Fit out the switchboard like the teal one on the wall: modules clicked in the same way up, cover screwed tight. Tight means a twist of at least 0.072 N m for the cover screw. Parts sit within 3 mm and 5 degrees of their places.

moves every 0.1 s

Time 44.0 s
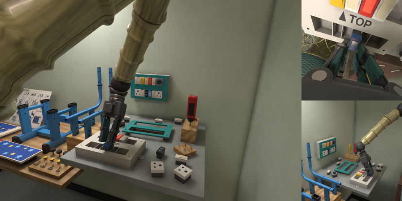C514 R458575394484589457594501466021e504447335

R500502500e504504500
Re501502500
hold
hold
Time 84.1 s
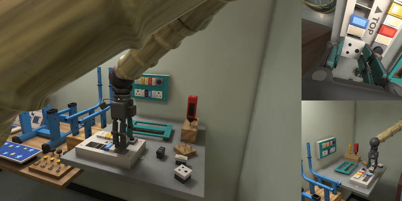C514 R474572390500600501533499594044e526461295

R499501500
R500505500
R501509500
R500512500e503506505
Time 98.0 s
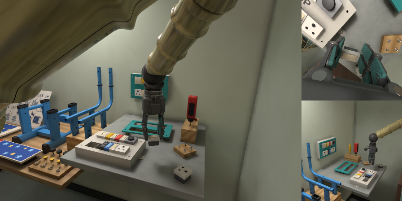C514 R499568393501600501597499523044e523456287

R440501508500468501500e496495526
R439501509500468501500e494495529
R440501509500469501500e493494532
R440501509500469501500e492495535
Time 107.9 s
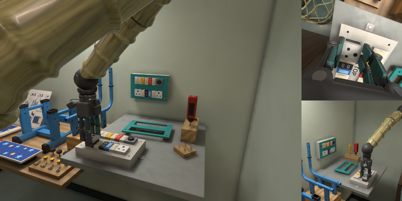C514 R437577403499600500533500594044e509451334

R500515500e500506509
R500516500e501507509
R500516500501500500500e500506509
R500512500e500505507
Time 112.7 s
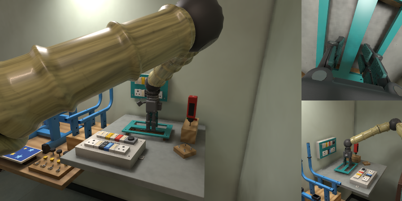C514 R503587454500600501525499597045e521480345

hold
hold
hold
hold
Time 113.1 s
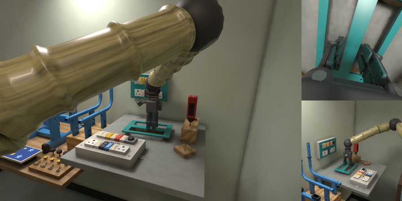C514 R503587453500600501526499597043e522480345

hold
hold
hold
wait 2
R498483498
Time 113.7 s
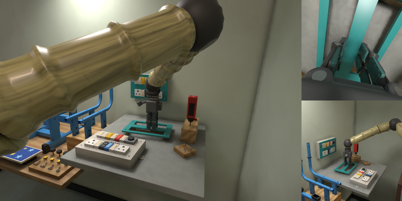C514 R503587453500600501526499597032e522480345

R494468493
R481465478500501500500e501479477
R469475462500502500500e503479470
R462487453500502500500e503479467
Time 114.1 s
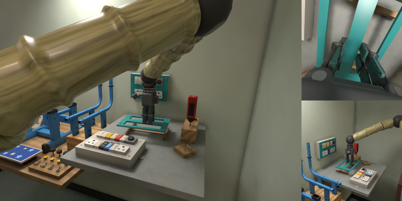C514 R496575445500600502527498596032e522471335

R459496449499502501500e502481469
R458500448499503501500e501484472
R458500448499503501500e501486473
R458500449499502501500e500487476
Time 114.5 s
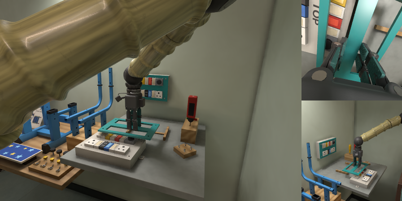C514 R479574423500600502530498595032e522463323

R459501450499502501500e498487479
R467503460e498491485
R476505471499501500500e499495491
R487504484e500498497
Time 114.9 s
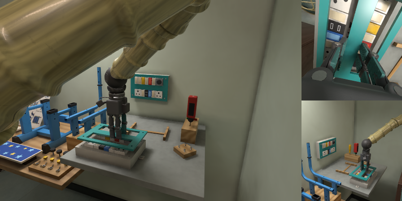C514 R465575405500600501532499595032e521459316

Re500499499
hold
hold
R500503500500501500500
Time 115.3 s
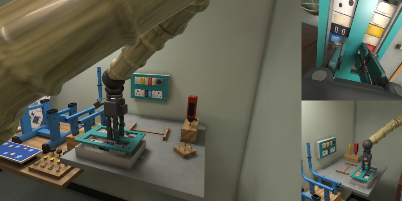C514 R464575404500600501533499595032e521459316

R500506500
R500507500
R500505500
R499504500
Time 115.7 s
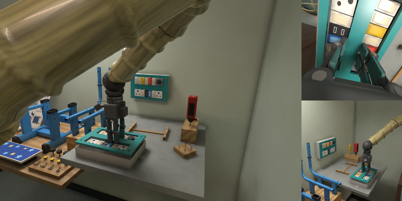C514 R464578404500600501533499594032e521460317

R499503500
hold
hold
hold
R499500500500500500510
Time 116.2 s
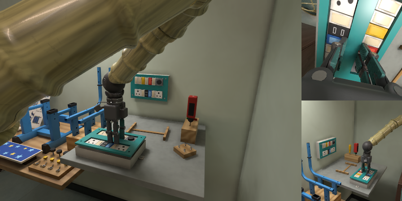C514 R464579404500600501533499594032e521460317

R500500500500500500506
R500500500
hold
R504495501
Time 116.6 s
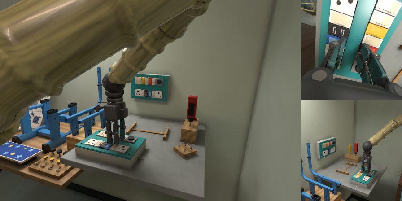C514 R464579404500600501533499594038e521460317

R512487501
R528486502500500500483e510506477
R548492503e516515472
R561499505e518519471
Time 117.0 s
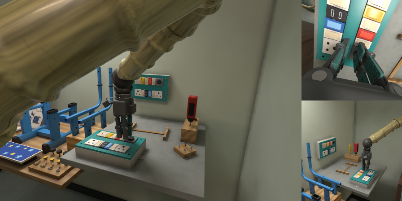C514 R476574405500600501533499594021e525463309

R565501505
R563500505
R562499505e511516481
R563501505e511518484
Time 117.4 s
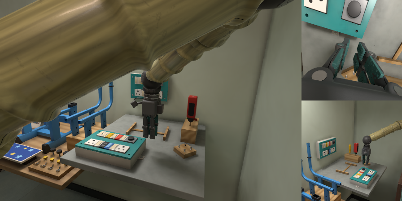C514 R500575407499600501533500594021e531470299

R563505505
R553510504
R535515503
R519514502
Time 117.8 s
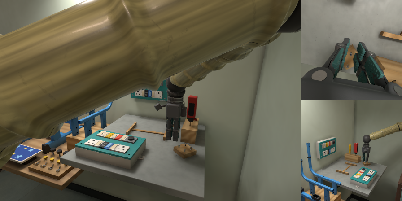C514 R526579409499600501533500594021e534476297

R508507501
R501501501
hold
hold
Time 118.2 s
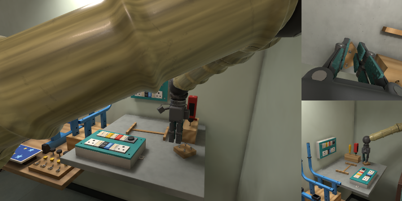C514 R528581409500600501533499594021e535477297

hold
R499511500
R498520500e504510505
R498516501e504510503
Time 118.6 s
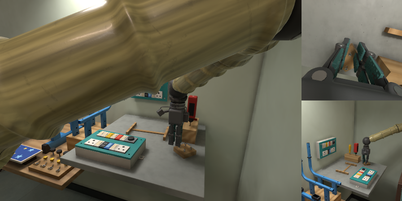C514 R528585409500600501533499594021e535479299

R499506501e502505501
hold
hold
R499500500500499500486
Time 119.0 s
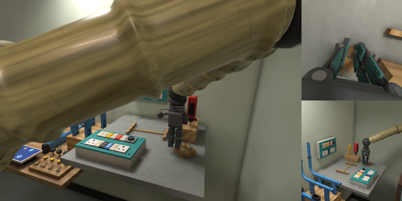C514 R527587409500600501533499594021e536480299

R500500500
hold
hold
hold
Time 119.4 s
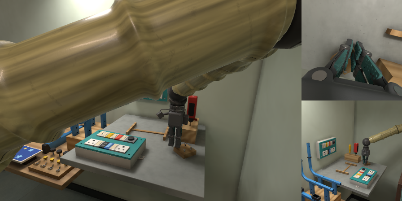C514 R527587409500600501533499595008e536480299

R499500500500500500497
hold
hold
R500499500
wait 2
R498484500500501500500
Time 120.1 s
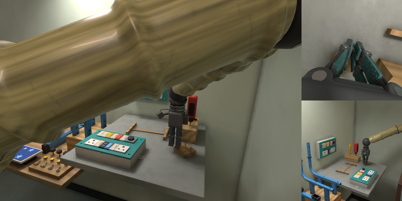C514 R528587409500600501533499595008e536480299

R495469501
R479464506500504500500
R460471510500508500500
R447483515500511500500e487479522
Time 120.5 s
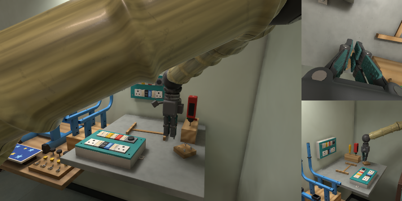C514 R519574411500600501539499592008e532472299

R442494516499512500500e486481529
R440499516499512501500e484481534
R440500517500512501500e481480536
R439500517500512500500e480481537
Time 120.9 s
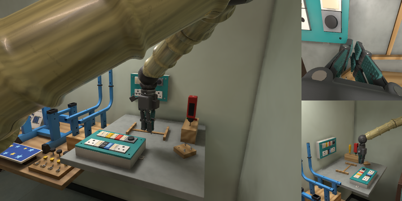C514 R494572418500600500555500584008e525463313

R439500516500512500500e477481538
R439500516500513501500e474481539
R440499517501513501500e472482539
R440499517501512501500e469483539
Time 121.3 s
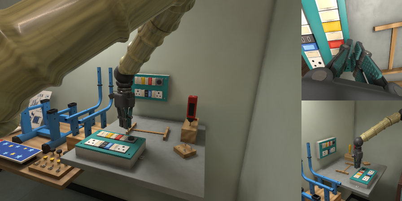C514 R471572424500600500568500574008e513455330

R440499517500512501500e466485540
R440500516500512501500e464486539
R444501515500511500500e465488536
R458506511501508500500e473494529
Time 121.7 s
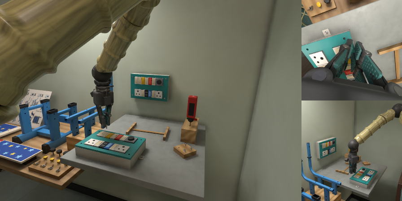C514 R442573431500600500581500559008e498448347

R474511507501505501500
R489509504
R498504501500501501500
R500500500
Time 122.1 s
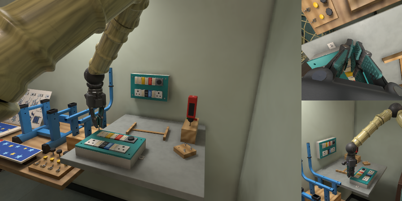C514 R435576433499600500584500555008e493448353

hold
hold
R500502500
R500504500
